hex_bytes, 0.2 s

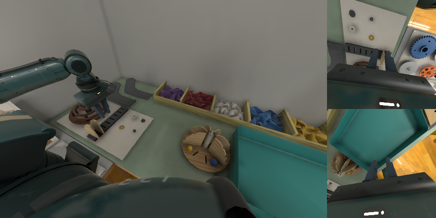R 466 223 59, -1 100 -1, 56 0 -83, 24. L -251 328 329, 1 100 0, -43 0 -90, 20. Base. Head 26 43. Camera 1324, 0 68 73, 100 0 0

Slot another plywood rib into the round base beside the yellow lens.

800800800800800800C785D38B78257F47F3818D05800800800800800
